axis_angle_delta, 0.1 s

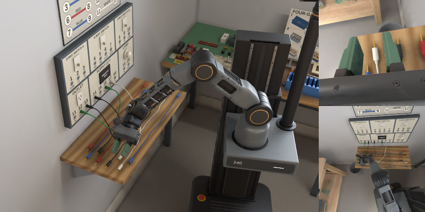R 285 -534 87, 81 -24 -53, -29 -96 -1, 32. Base. Camera 1388 -236 1213, -78 -10 -62, -15 99 3

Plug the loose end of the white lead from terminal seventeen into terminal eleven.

position: -0.1 0.0 -2.6; rotation: -0.52 -0.78 0.35 0.1
base: 0.0 0.0 0.0
